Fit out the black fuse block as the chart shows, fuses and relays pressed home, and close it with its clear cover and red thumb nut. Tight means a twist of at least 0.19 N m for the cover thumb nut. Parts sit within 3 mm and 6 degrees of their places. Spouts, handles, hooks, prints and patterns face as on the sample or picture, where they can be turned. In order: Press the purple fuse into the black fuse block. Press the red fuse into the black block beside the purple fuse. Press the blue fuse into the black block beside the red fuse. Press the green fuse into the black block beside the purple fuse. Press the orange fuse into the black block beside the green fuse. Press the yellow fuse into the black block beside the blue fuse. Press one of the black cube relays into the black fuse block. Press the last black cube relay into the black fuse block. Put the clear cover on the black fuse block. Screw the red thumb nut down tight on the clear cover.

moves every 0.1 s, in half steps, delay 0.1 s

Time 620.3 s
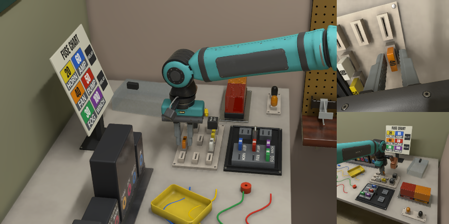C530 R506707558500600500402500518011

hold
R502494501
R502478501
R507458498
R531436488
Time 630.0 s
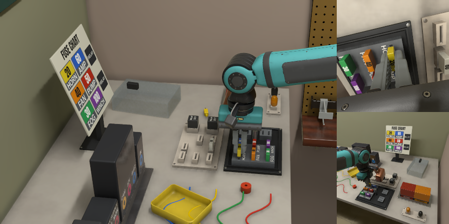C530 R543705544500600500402500518008

R502538501
R502522501501500498500
R502510501
R502502499
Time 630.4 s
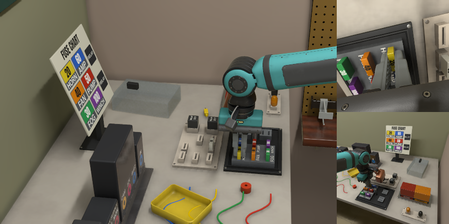C530 R543707544499600500402499518008

R502496499
R502494499
hold
hold
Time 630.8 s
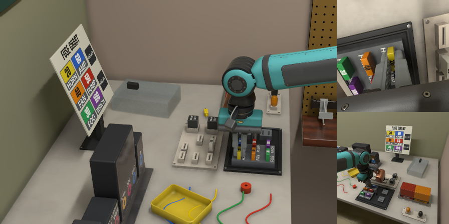C530 R543707544500600500402500518008

hold
R502494501502500501514
hold
hold
hold
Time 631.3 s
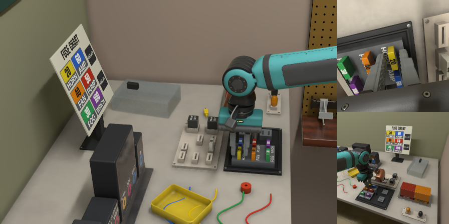C530 R543706544500600500402500518022

R500494500
R500478500
R498460508
R487448536500500500503
R473448571500500500508
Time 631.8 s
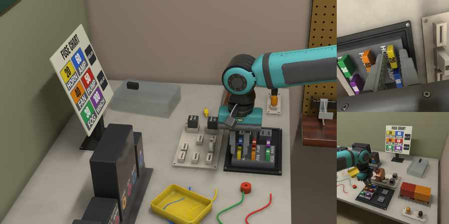C530 R543705544500600500402500518022

R458460606
R449476629500500500506
R447488636
R449496635500500500506
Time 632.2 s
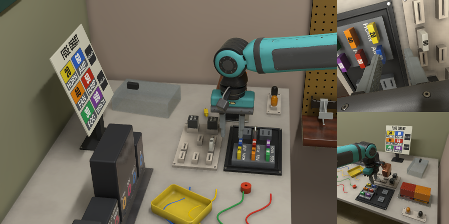C530 R538698556500600500402500518036

R454500620
R461504603
R470508579
R480512554
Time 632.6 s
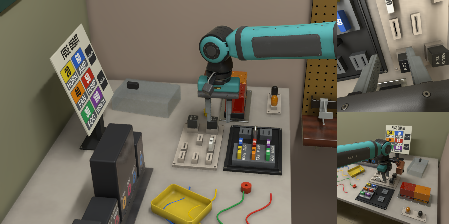C530 R530698575500600500402500518042

R488510532
hold
hold
hold
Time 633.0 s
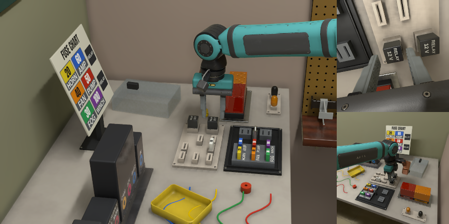C530 R528700582500600500402500518042

hold
R500514500
R502528499
R502538499
R502538499
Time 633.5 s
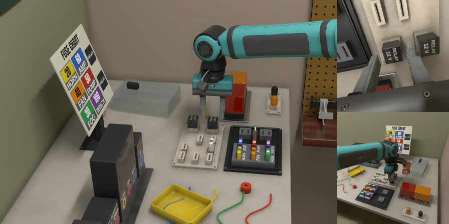C530 R527701582500600500402500518042

R501526498
R501514498
hold
R502500499500500500460
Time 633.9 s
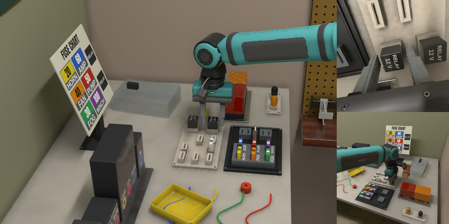C530 R527706582500600500402500518042

R502498499500500500460
R502498499500500500460
R501498498500500500490
R501494498500500500490
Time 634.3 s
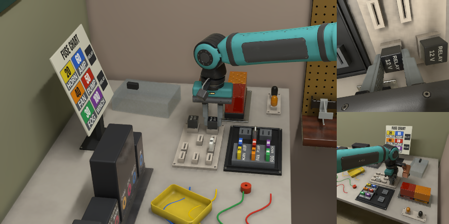C530 R528706582500600500402500518028

R501478498500500500490
R507458498
R536442490
R570434481
R609448470
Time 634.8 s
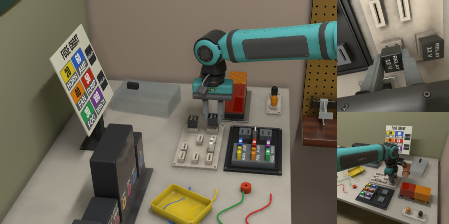C530 R528703582500600500402500518028

R636464463
R647484460
R645498462
R627510465
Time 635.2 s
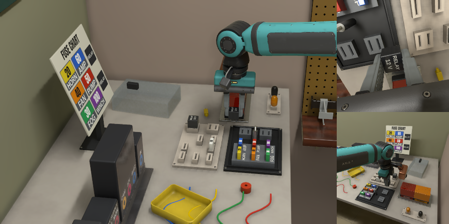C530 R545696577499600500402500518028

R607520471
R575528481
R546532487
R523526492
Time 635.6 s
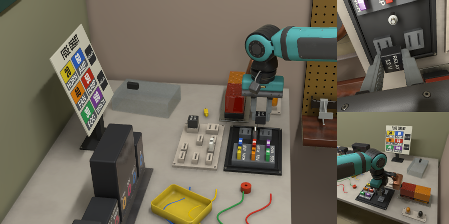C530 R562699573500600500402500518028

hold
hold
hold
hold
